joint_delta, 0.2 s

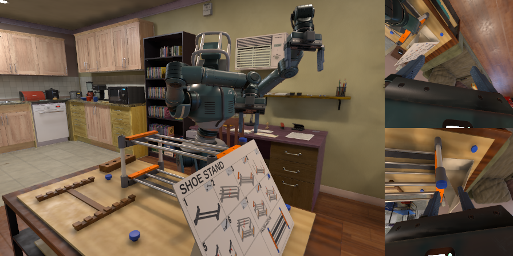R joints 116 19 -104 96 -98 96 -70, 520 -108 271, 44 -36 -82, 62 78 -1, 42. L joints 123 13 -77 46 -81 107 -160, 556 99 496, 29 -18 -94, 35 93 -7, 110. Torso joints 383. Base. Camera 1161 -599 436, -90 38 -20, 39 92 0

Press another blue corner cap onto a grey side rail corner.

R465436492374474460426500 B500500500
